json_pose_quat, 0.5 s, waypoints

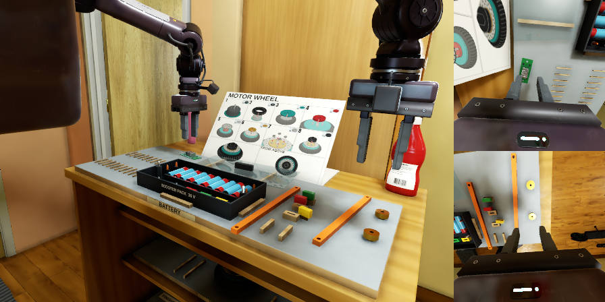R 473 -351 158, 0 0 -100, 0 -100 0, 40. L 612 196 93, 0 0 -100, -100 0 0, 31. Base. Camera -24 -410 280, 78 57 -26, 59 -80 3
{"right": {"position": [0.473, -0.351, 0.158], "rotation": [0.001, -1.000, -0.001, -0.002], "gripper": 0.040}, "left": {"position": [0.612, 0.196, 0.093], "rotation": [0.002, 0.706, -0.709, 0.000], "gripper": 0.031}, "base": [0.000, 0.000, 0.000]}

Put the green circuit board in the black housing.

{"right": {"position": [0.474, -0.351, 0.157]}, "left": {"position": [0.625, 0.205, 0.062], "rotation": [-0.001, 0.656, -0.754, -0.002]}}
